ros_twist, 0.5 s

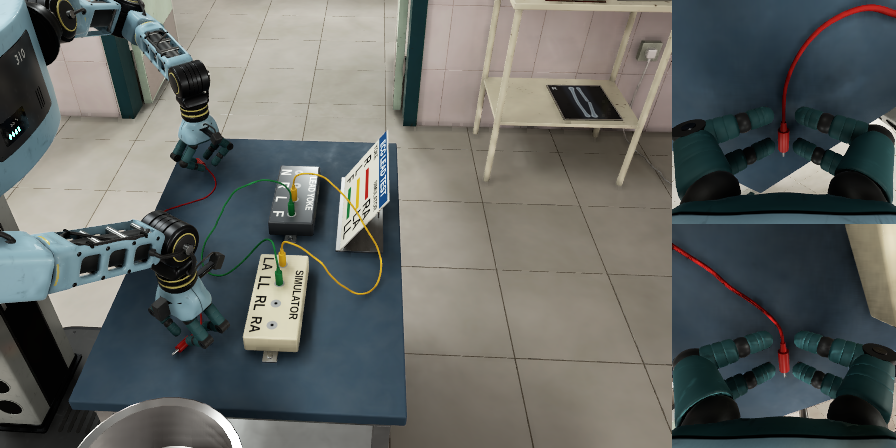R 417 -218 9, 1 2 -100, 85 -52 -1, 18, tips 19 -17 109, 19 17 108, -19 16 108, -19 -17 108. L 324 272 5, 2 -2 -100, -72 -69 0, 17, tips 19 17 109, 19 -17 108, -19 -17 108, -19 17 108. Base. Camera 700 -860 806, -5 76 -64, 100 6 0

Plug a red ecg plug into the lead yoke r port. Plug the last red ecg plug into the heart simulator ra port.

right_twist: {linear: {x: 0.001, y: 0.001, z: -0.025}, angular: {x: 0.00, y: 0.00, z: 0.02}}
right_gripper: {position: 0.019}
right_thumb: {thumb_x: 0.000, thumb_y: 0.000, thumb_z: 0.000}
right_index: {index_x: 0.000, index_y: 0.000, index_z: 0.000}
right_middle: {middle_x: 0.000, middle_y: 0.000, middle_z: 0.000}
right_ring: {ring_x: 0.000, ring_y: 0.000, ring_z: 0.000}
left_twist: {linear: {x: 0.000, y: 0.001, z: -0.015}, angular: {x: 0.00, y: 0.00, z: 0.00}}
left_gripper: {position: 0.018}
left_thumb: {thumb_x: 0.000, thumb_y: 0.000, thumb_z: 0.000}
left_index: {index_x: 0.000, index_y: 0.000, index_z: 0.000}
left_middle: {middle_x: 0.000, middle_y: 0.000, middle_z: 0.000}
left_ring: {ring_x: 0.000, ring_y: 0.000, ring_z: 0.000}
cmd_vel: {linear: {x: 0.000, y: 0.000}, angular: {z: 0.000}}
